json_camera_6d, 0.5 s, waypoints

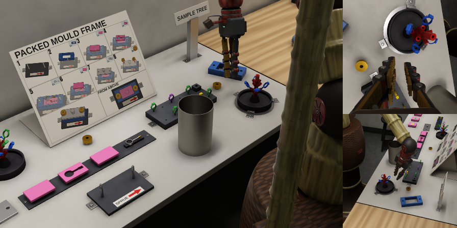R 201 -138 1605, 6 96 29, 34 25 -90, 18. Camera 1739, -1 -81 -59
{"arm": {"position": [0.201, -0.138, 1.605], "rotation": [0.937, -0.156, 0.313, 0.344, 0.251, -0.905], "gripper": 0.018}}

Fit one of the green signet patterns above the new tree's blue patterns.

{"arm": {"position": [0.137, -0.118, 1.595], "rotation": [0.782, -0.363, 0.507, 0.623, 0.412, -0.665], "gripper": 0.018}}
